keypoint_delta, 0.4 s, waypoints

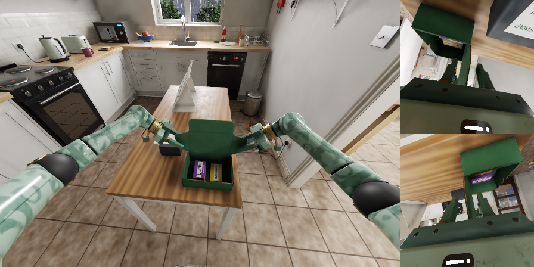R 175 451 403, -76 65 7, -10 -2 -99, 44. L -89 453 428, 76 65 -7, 7 2 100, 44. Base. Camera 595, 0 68 73, 100 0 0

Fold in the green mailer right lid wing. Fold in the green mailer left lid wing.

R500500501495499456504500543 L500500500497500457503502544 B500500500
